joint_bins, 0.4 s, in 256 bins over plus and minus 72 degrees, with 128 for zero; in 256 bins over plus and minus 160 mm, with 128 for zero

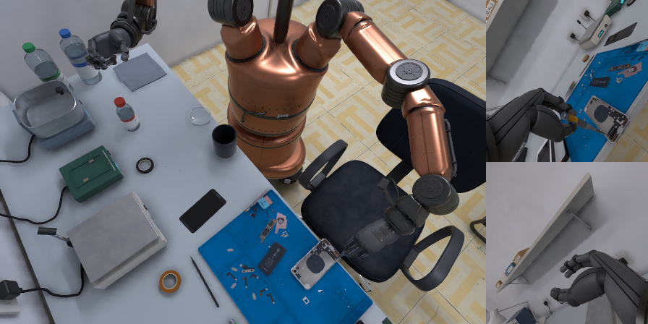R joints 31 -1 -4 132 136 62 -79, 464 -349 384, 79 60 15, 59 -80 12, 29, tips 13 18 105, 20 60 105, 5 60 105, -9 34 55. L joints 29 72 58 36 -31 55 -66, 711 220 118, 22 -16 -96, -59 77 -26, 5, tips 8 -30 103, 18 -47 105, 5 -49 106, -8 -26 62. Torso joints 40. Camera 874 -42 793, -47 -3 -88, -13 99 3

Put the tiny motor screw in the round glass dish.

128 128 128 128 128 128 128 94 128 128 128 128 128 128 128 128 128 128 128 128 129 127 128 130 128 128 129 0 128 128 128 128 128 128 128 128 128 128 128 128 128
